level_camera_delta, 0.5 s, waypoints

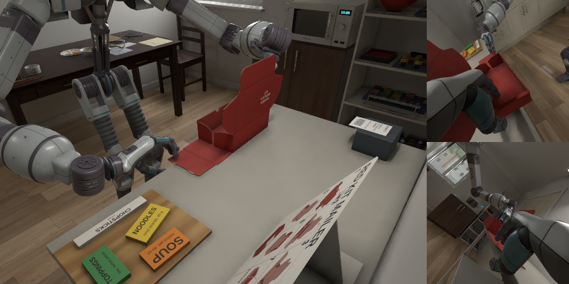R -163 558 752, 60 71 38, 47 -69 55, 46, tips 21 25 153, 30 91 155, 6 91 154. L 143 489 999, 8 99 11, 63 -14 76, 54, tips 21 -20 153, 30 -95 154, 6 -95 154. Base. Camera 565, -1 54 84, 100 2 0

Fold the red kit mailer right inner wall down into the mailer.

R528498529500498500501t500500500i500500500m500500500 L493549493498506503499t500500500i500500500m500500500
